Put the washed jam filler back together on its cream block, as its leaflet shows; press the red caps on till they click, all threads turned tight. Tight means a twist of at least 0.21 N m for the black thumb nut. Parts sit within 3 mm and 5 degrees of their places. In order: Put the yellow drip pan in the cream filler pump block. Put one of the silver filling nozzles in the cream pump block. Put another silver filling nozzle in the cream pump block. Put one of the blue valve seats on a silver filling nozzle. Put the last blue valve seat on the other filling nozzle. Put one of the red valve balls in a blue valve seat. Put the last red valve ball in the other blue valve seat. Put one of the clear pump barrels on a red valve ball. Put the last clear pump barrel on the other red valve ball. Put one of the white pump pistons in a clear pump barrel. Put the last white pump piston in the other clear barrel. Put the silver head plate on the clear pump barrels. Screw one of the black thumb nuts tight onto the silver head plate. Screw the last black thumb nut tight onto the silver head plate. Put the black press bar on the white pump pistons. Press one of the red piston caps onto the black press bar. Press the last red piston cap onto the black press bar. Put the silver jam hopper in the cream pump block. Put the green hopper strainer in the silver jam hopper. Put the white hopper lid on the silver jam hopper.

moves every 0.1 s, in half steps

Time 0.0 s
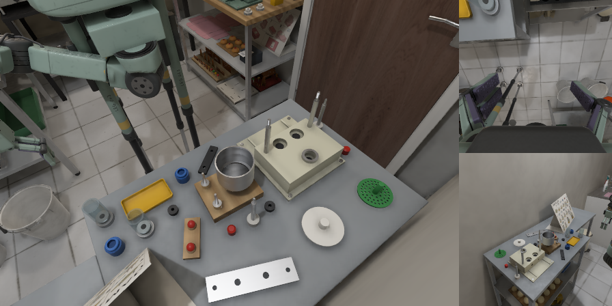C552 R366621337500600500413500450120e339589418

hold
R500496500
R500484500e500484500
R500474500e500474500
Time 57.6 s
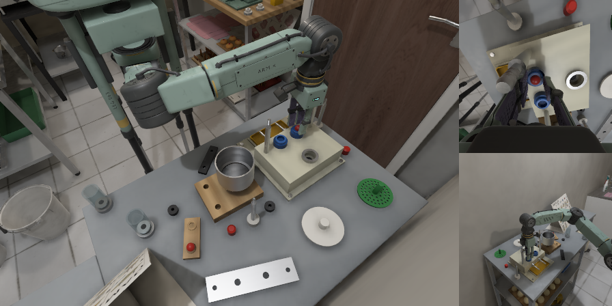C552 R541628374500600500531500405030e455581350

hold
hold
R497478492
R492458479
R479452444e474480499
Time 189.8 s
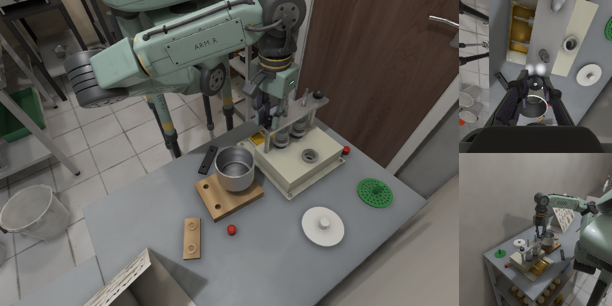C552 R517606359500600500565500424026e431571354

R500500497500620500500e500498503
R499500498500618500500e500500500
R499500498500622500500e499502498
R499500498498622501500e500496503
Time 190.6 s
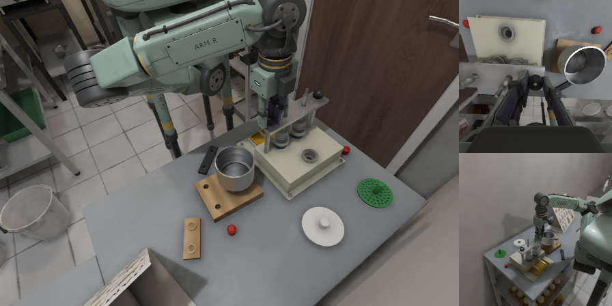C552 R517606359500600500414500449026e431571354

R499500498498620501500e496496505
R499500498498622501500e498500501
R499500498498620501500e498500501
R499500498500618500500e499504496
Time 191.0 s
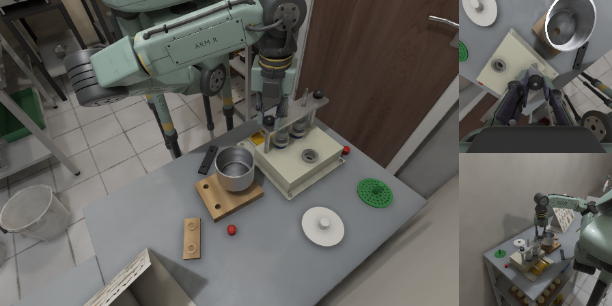C552 R517606359500600500406500533026e431570354

R499500498500620500500e496492508
R497500500500622500500e492476523
R497500500498612501500e491470529
R497500500498574501500
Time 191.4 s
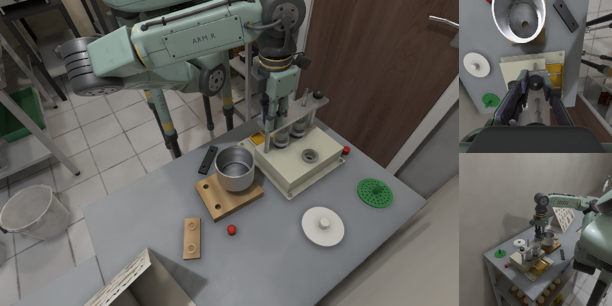C552 R518606359500600500460500592026e430567358

hold
hold
hold
R497500500500452500507
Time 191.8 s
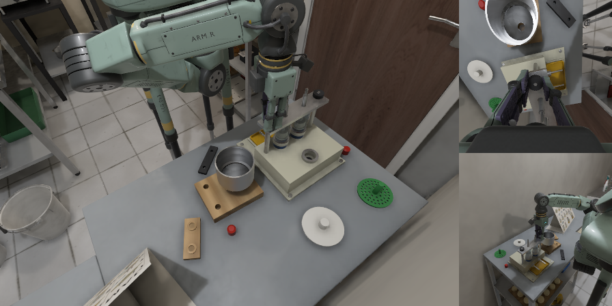C552 R517606359500600500462500593026e429565359

R497500500500404500500
R500500500501384502500
R500500500498382501500e526554454
R500500500498384501500e514526478
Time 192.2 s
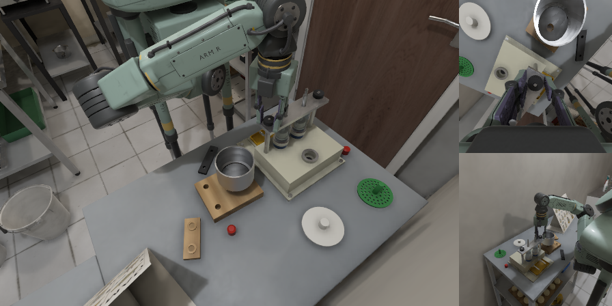C552 R517606359500600500406501534033e434578348

R500500500500384500500e507510493
R500500500501382502500e505506494
R500500500501382502500e500498500
R502500499500382500500e500494503
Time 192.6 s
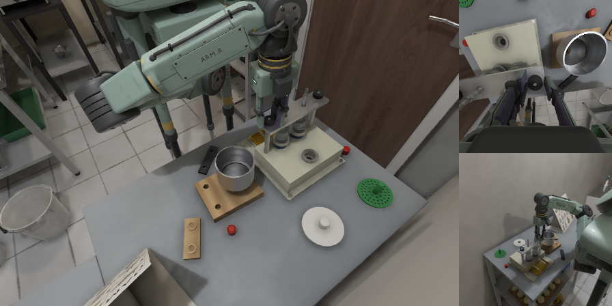C552 R517606359500600500413500451033e435580347

R502500499500382500500e500500500
R500500500500384500500e502502499
R500500500500382500500e502502499
R500500500500382500500e500500500
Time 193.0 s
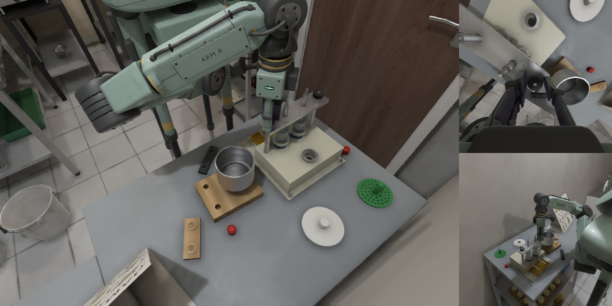C552 R517606358500600500481500402033e435580347

R500500500500384500500e500496503
R500500500500384500500e498494504
R500500500500382500500e500498500
R500500500500384500500e502504496
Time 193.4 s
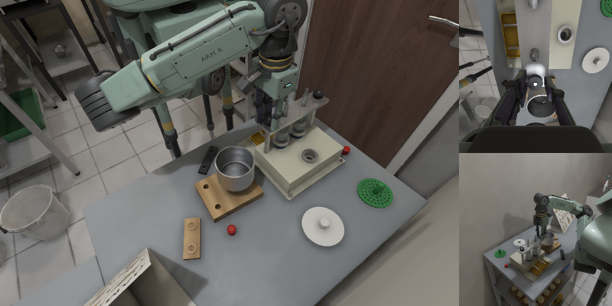C552 R517606358500600500561500421033e435579347

R500500500500386500500e504506495
R501500502500382500500e500496503
R501500502500380500500e498494504
R500500500500380500500e500502500
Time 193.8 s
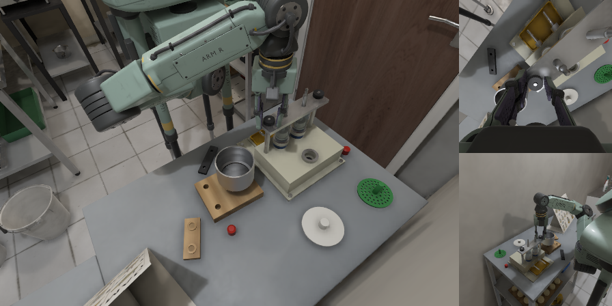C552 R517606359500600500600500494033e435579347

R500500500500382500500e502506496
R500500500500382500500e500500500
R500500500500392500500e496492505
R500500500500432500500e495496503
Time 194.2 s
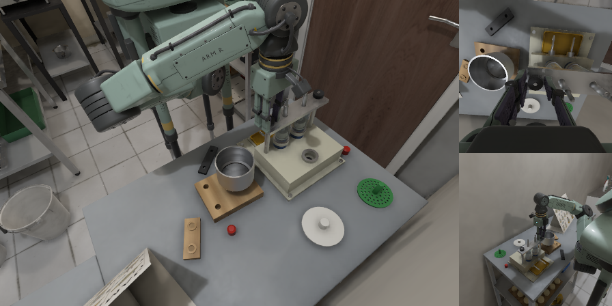C552 R517606359500600500574500567033e435579347

R500500500500474500500
hold
hold
R500500500500502500467
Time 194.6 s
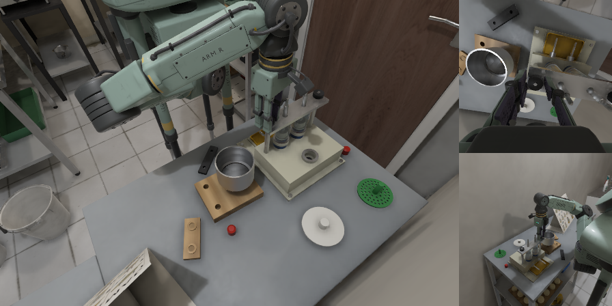C552 R517606359500600500570500571033e435579347

R500500500500510500500
R500500500500548500500e483470524
R500500500500590500500e472442547
R499500498500612500500e479450542
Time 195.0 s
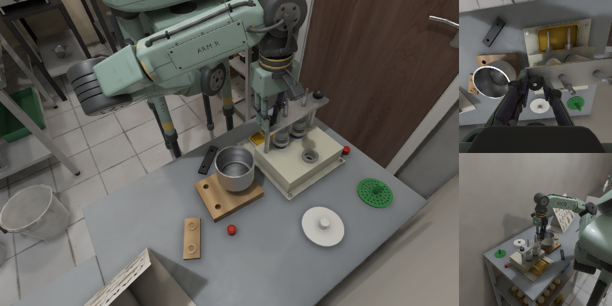C552 R518606359500600500594500535025e432573351

R499500498500620500500e491480519
R499500498500622500500e498498504
R499500498500622500500e498498501
R497500500500620500500e499502498
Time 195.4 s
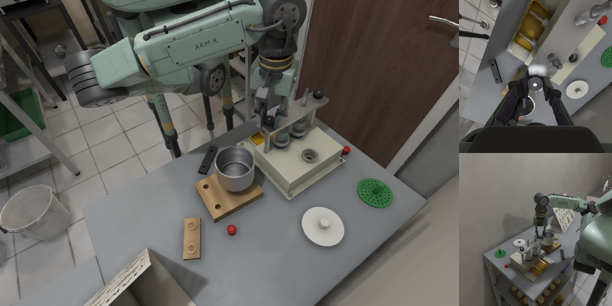C552 R518606359500600500587500450025e431571354

R497500500500620500500e500500500
R497500500500620500500e500504497
R498500501500620500500e502502499
R498500501500622500500e500498503
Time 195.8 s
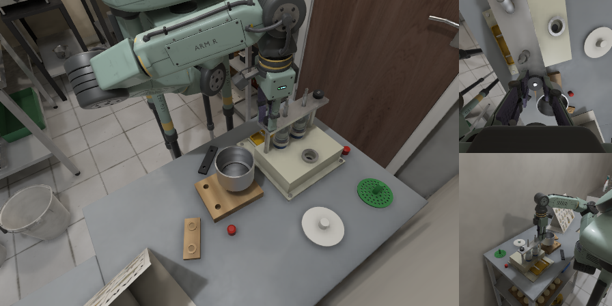C552 R517606358500600500517500401025e431571354

R498500501500618500500e500502500
R498500501500618500500e500500500
R498500501500612500500e499494506
R498500501500590500500e500500500
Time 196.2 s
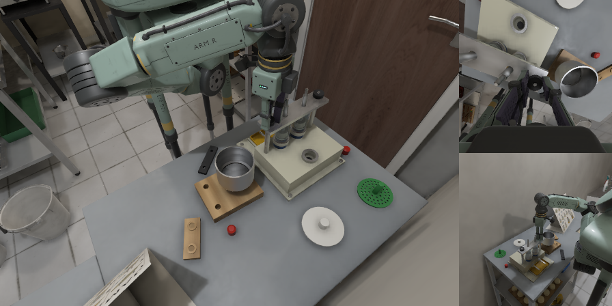C552 R517606359500600500439500421025e431570354

R500500500500562500500e500500500
R500500500500546500500e500498500
R500500500500544500500e502504496
R500500500500544500500
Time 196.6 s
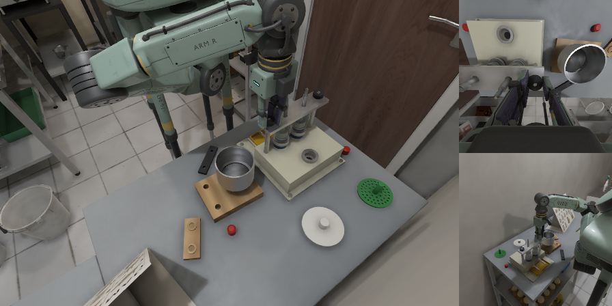C552 R517606359500600500415500447025e431571354

R500500500500544500500e502500499
R500500500500542500500e503506493
R500500500500542500500e500500500
R500500500500544500500e503504498
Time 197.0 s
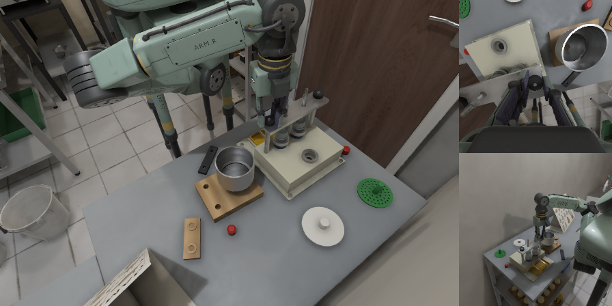C552 R517606359500600500403500476025e431571354

R500500500500544500500e502502499
R500500500500544500500
R500500500500544500500e497492507
R500500500500544500500e500502497
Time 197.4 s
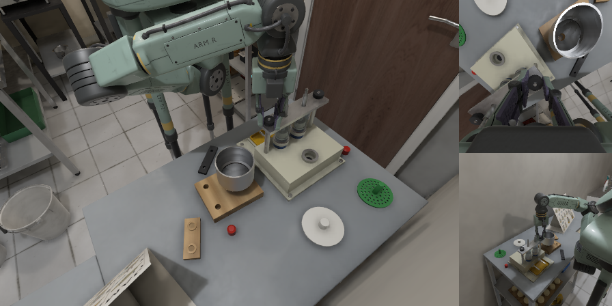C552 R517606359500600500400500504025e430570355

R500500500500544500500e500500500
R500500500500544500500e502504496
R500500500500542500500e500504497
R500500500500532500500
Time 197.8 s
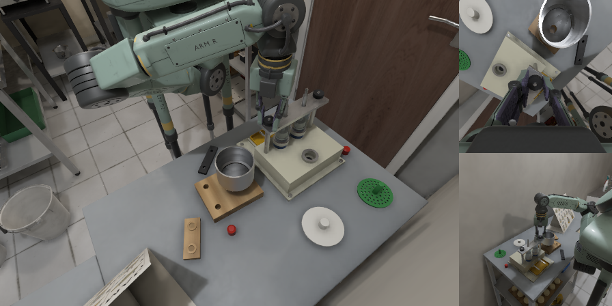C552 R517606359500600500407500537025e431571354

R500500500500522500500
R499500498500518500500e500498503
R499500498500516500500e502506496
R499500498500516500500e504510492
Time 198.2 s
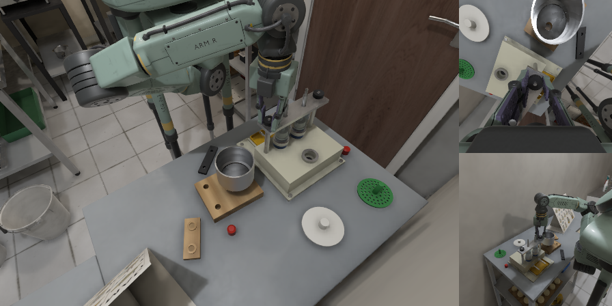C552 R517606359500600500412500548025e431571354

R500500500500496500500e500496503
hold
hold
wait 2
R499500498500506500500
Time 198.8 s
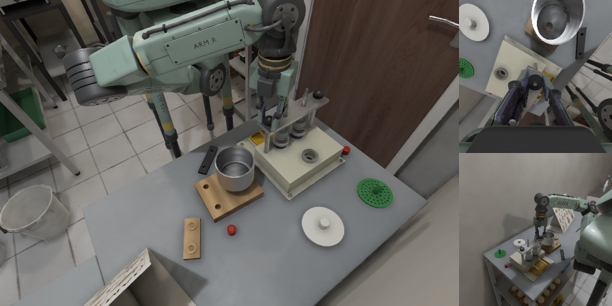C552 R517606359500600500411500546025e430570355

R500500500500514500500e502504496
R500500500500518500500e505512489
R499500498500516500500e505512489
R499500498500512500500
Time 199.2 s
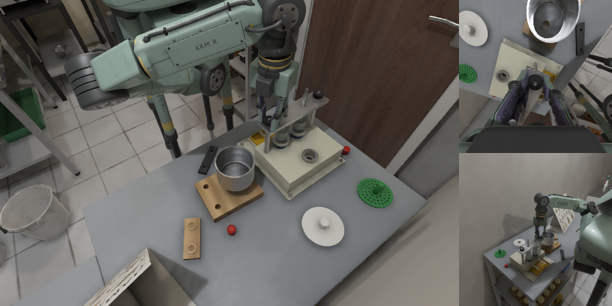C552 R517606359500600500416500554025e431572353

hold
hold
R499500498500508500500
R499500498500514500500
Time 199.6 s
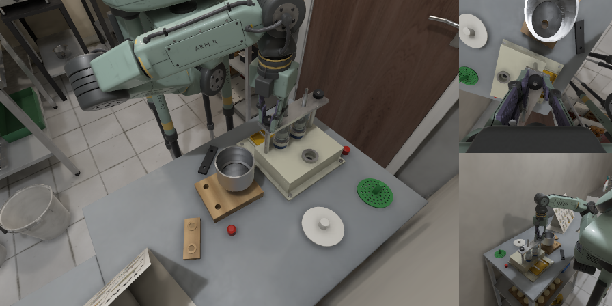C552 R517606359501600500418500557025e431572353

R499500498498516501500
R499500498498514501500
hold
hold
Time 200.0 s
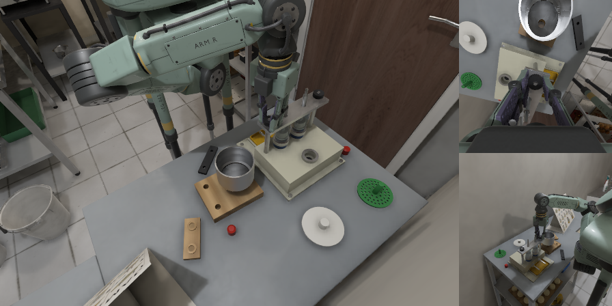C552 R518606359500600500422500563025e431570354

R500500500500500500500
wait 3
R500500500500500500513
hold
hold
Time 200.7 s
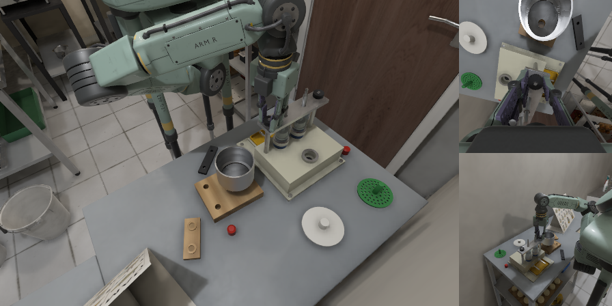C552 R518606359501600500423501563029e431570354

hold
hold
hold
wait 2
R499478498500502500500
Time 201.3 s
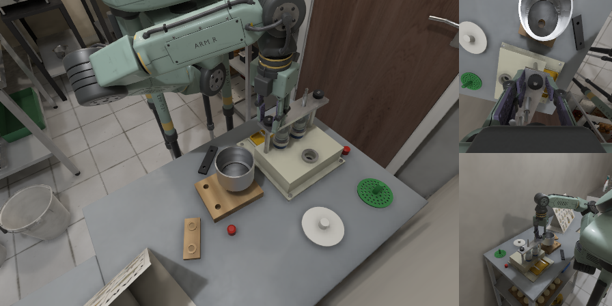C552 R518606359500600500423500563038e431570354

R496456498500496500500
R493460500500472500500
R486478500498446501500
R480488500498432501500
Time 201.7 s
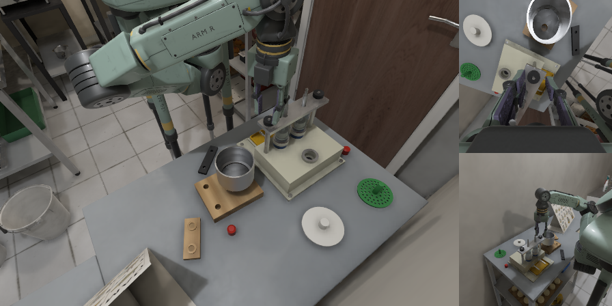C552 R516599359501600499412501547038e432571353

R474488499498426501504e504540475
R472490498498426501500e488518497
R467492499497426502500e470498519
R463494500497424502500e463494527
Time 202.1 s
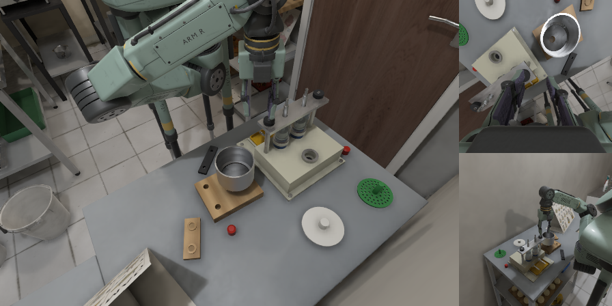C552 R510597359501600498400501495042e429576351

R463498500498424501500e464506521
R464502498500424500500e462508522
R464504498499424498500e457506529
R463506500499424498500e453506534
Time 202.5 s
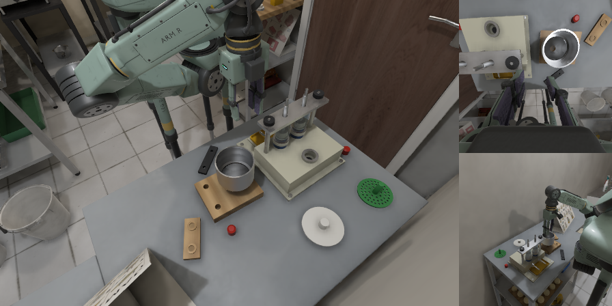C552 R503597358502600498414501449042e421578357

R460510499497424500500e454508535
R462514498499426498500e456514534
R460518499500424500500e455514537
R460526499500422500500e454518538
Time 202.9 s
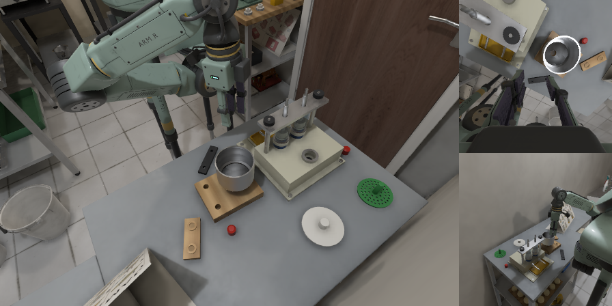C552 R494600358505600498460500408042e411580364

R460530499499424498500e456520539
R461534501499426498500e457524540
R461540501500424500500e460522541
R460546499502424499500e460528541
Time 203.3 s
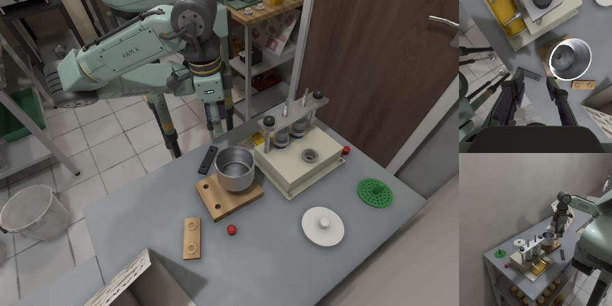C552 R485607358506600501515500401042e402585373

R462552498502424499500e461526542
R463560500502422499500e465526544
R464566501500422500500e468524545
R467572499500424500500e470522544
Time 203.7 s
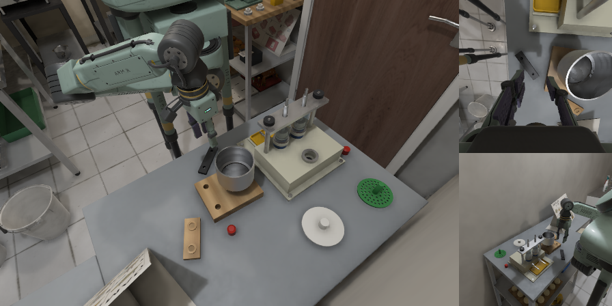C552 R477620358505600505566501424042e394591382

R470580499500426500500e473518544
R478586501502432499500e480514537
R487576502502446499500e486512525
R493548500500466500500e493502515
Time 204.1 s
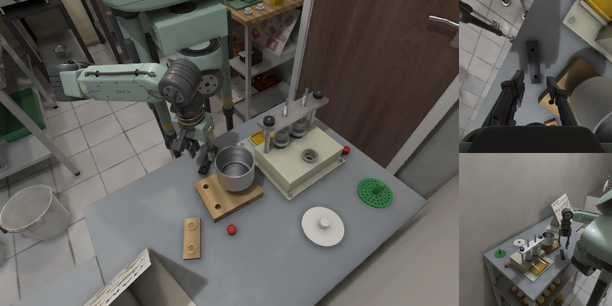C552 R473637358502600508593501463042e390595389

R497516500
R500500500
hold
hold
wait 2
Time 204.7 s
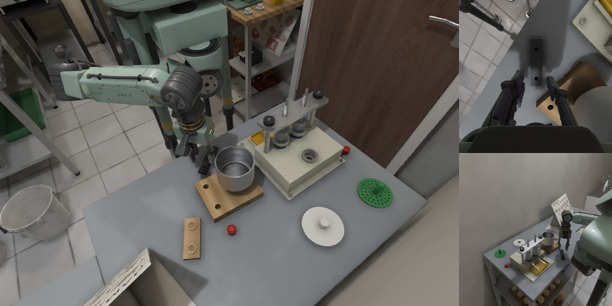C552 R472639358502600508595501468042e390595390

R500524500499500498500
R502546499
R503548500e494524499
R503532500e497512500
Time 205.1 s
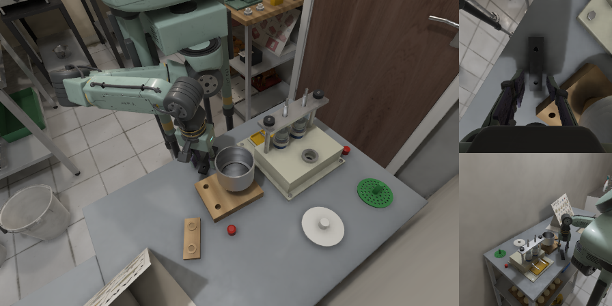C552 R472645358503600508595500468042e389599389

R500516500e497506502
Re500502500
hold
R500500500500500500460
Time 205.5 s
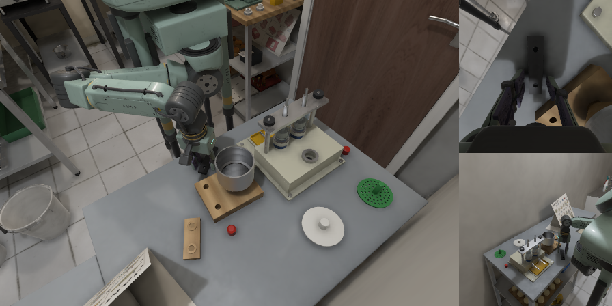C552 R473648358503600507595500468042e389599389

R500500500500500500460
R500500500500500500460
hold
hold
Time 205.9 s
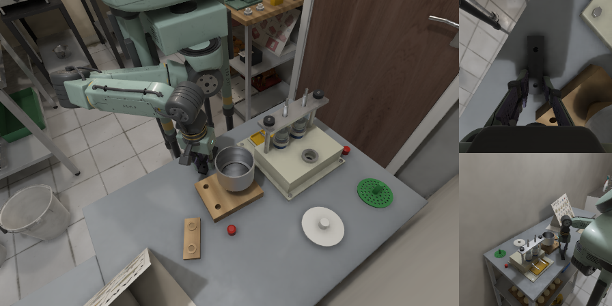C552 R473648358503600507595500468026e389599389

hold
hold
hold
R514476510502502499500
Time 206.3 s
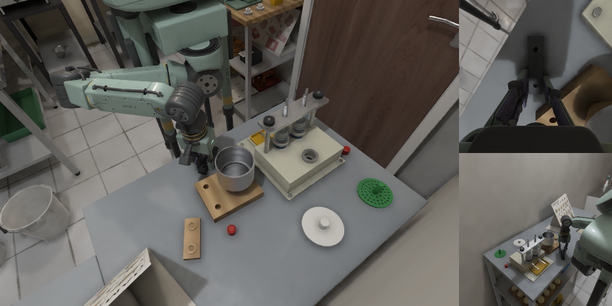C552 R473648358503600507595500468025e389599389

R533452523506506498500e519458479
R561436537510508500500e535436456
R582430549514508500500e550428440
R595428557516506498500e562430431
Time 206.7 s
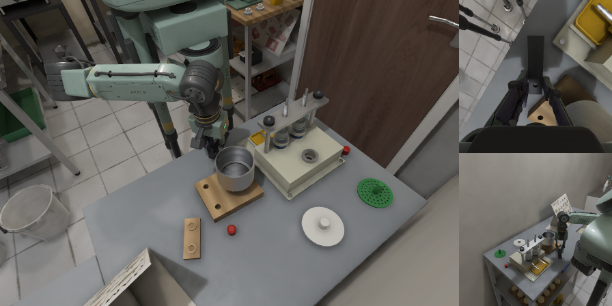C552 R484636365503599513593502464025e396588381

R598426558517506496500e571456417
R598428555517506496500e579484401
R597428553517506496500e589498397
R597426553517508496500e601498403
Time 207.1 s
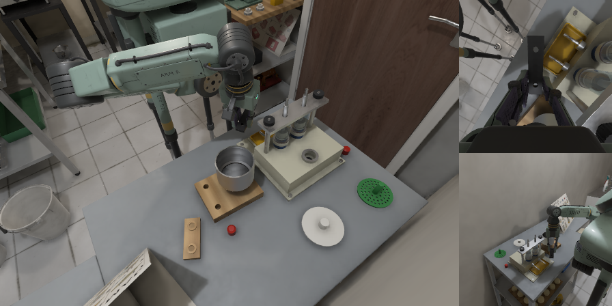C552 R505621377506597523592504460025e413581362

R599422552514510495500e616504405
R596422545512512496500e621500418
R596420537509514496500e629502430
R594410521503522498500e626484452
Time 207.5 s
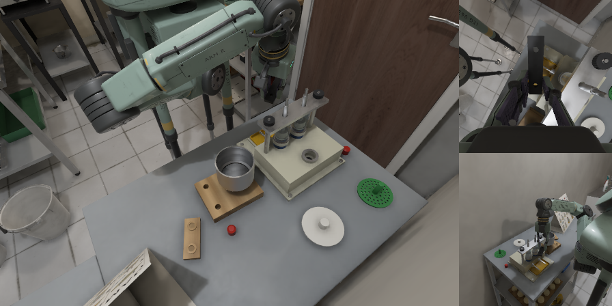C552 R525604386510595530588505453025e438580345

R581408496496532501500e607470478
R540424449483544507500e559466500
R499450410473552514500e505458521
R472484399473552517500
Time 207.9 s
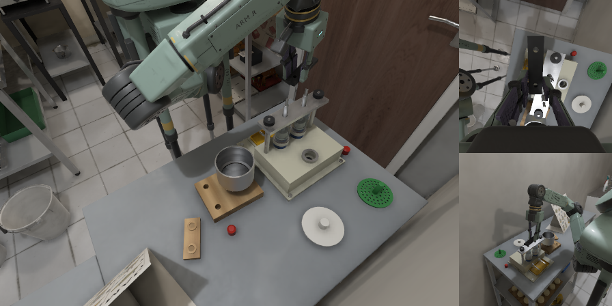C552 R535589381513597520574504433025e452573344

R463512418477542516500
R475516454485524510500
R489506481
hold
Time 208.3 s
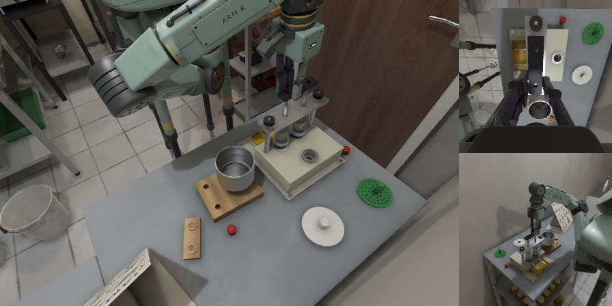C552 R529590367506600504555500417025e446570347

hold
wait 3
R500502500
R502504499
R502508499
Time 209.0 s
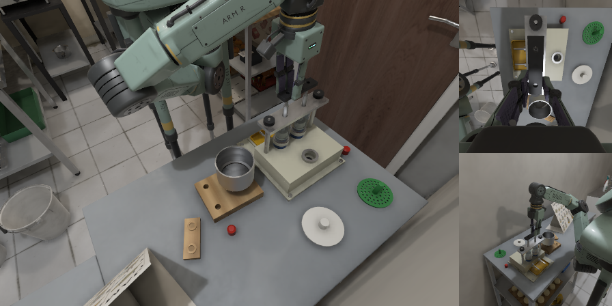C552 R529590366506600504555500417025e446570347

R501510502
R501510502
R500510500
R500510500
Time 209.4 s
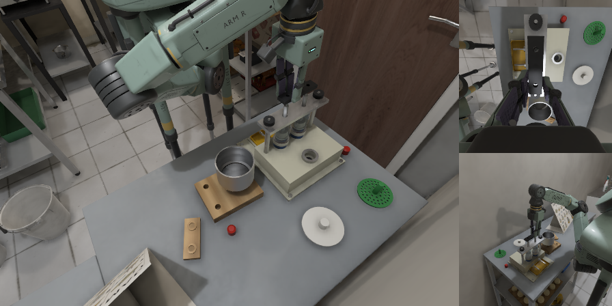C552 R529593367506600504555500417025e446571346

R500510500
R500510500
R499510498e492500503
R500510500
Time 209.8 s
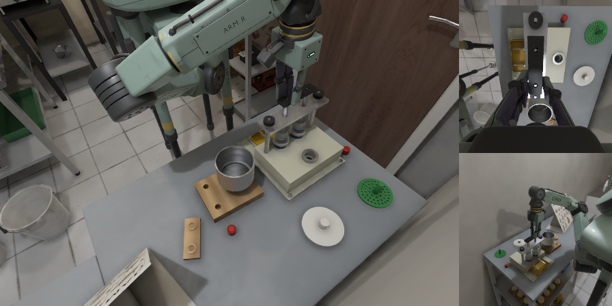C552 R529595366506600504555500417025e445572346

R500510500
R500510500
R500510500
R500506500
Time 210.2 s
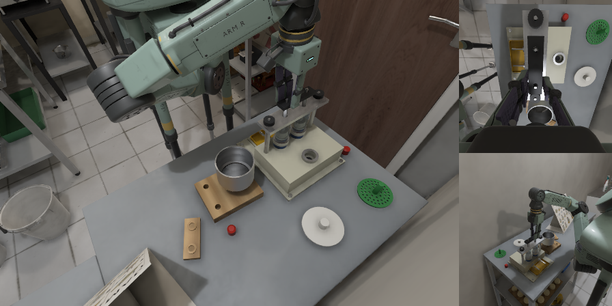C552 R529597367506600504555500417025e445572346

hold
hold
R500502500500500500513
R500500500
hold
